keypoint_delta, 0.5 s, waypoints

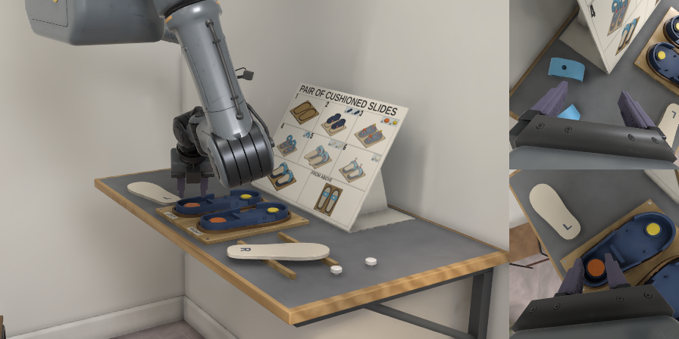R -138 500 1636, -6 83 56, 99 0 12, 40. L -34 435 1960, 39 88 -26, -55 0 -84, 94. Base. Camera 1361, 0 26 96, 100 -1 0

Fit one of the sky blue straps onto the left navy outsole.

R544443444474504497546512478 L581537532500500500500500500 B500500500
